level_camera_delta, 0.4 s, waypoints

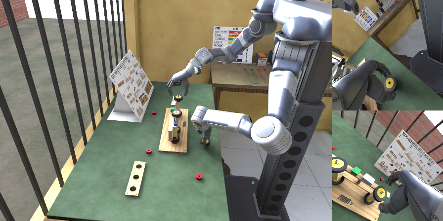R 74 625 1166, -3 100 0, -100 -3 9, 60, tips 15 9 125, 24 84 126, 7 84 125, -10 40 66, -21 39 59. L 197 740 914, 0 100 3, -32 3 -95, 42, tips 15 -14 124, 24 -71 125, 6 -71 126, -10 -40 61, -21 -40 55. Base. Camera 776, 1 53 85, 100 -1 0

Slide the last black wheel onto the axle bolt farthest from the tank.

R447497523500463500500t500500500i500500500m500500500r500500501l500500499 L448430506500448500485t500490499i499505499m500506499r500499496l500499497 B500500500
